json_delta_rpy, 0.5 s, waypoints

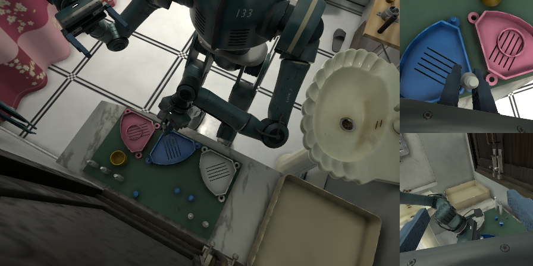R 368 -215 409, 30 95 -7, 95 -30 0, 110. L 425 -49 99, 46 -23 -86, -46 -89 0, 16. Base. Camera 655 178 899, -33 -13 -94, -45 89 3

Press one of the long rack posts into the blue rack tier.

{"right": {"position": {"x": 0.1, "y": -0.1, "z": -0.1}}, "left": {"position": {"x": -19.8, "y": -15.1, "z": -5.1}, "rotation": {"roll": -0.1, "pitch": 0.4, "yaw": -2.6}, "grip": 0.00}, "base": {"forward": -0.2, "left": 0.0, "turn_left": 0.0}}
